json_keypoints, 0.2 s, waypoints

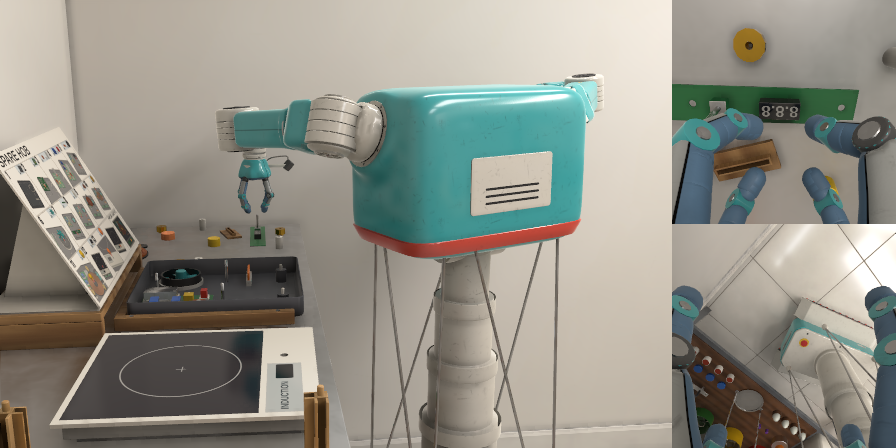R 392 -302 927, -1 1 -100, -93 37 1, 126, tips 0 -73 123, 72 0 123, 0 72 123, -72 0 123. L 605 206 886, -1 0 -100, -91 -41 1, 42, tips 0 28 123, 28 0 123, 0 -28 123, -28 0 123. Base. Camera -1135 918 1296, 85 -46 -24, -48 -88 0
{"right": {"points": [392.5, -302.7, 1046.7, 459.6, -328.8, 926.0, 323.6, -275.3, 927.4], "thumb": [0.0, -72.6, 123.2], "index": [72.4, 0.0, 123.3], "middle": [0.0, 72.4, 123.3], "ring": [-72.4, 0.0, 123.3]}, "left": {"points": [606.4, 205.6, 1005.5, 577.0, 193.1, 885.8, 633.2, 218.7, 885.2], "thumb": [0.0, 27.7, 123.2], "index": [27.6, 0.0, 123.5], "middle": [0.0, -27.5, 123.3], "ring": [-27.8, 0.0, 123.3]}, "base": [0.0, 0.0, 0.000]}

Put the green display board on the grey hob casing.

{"right": {"points": [392.3, -303.0, 1046.8, 458.3, -329.9, 925.7, 322.9, -275.0, 927.9]}, "left": {"points": [607.8, 203.3, 1004.5, 578.5, 191.4, 884.8, 635.2, 214.4, 884.3], "thumb": [0.0, 27.8, 123.1], "index": [27.7, 0.0, 123.4], "middle": [0.0, -27.6, 123.2], "ring": [-27.9, 0.0, 123.3]}}
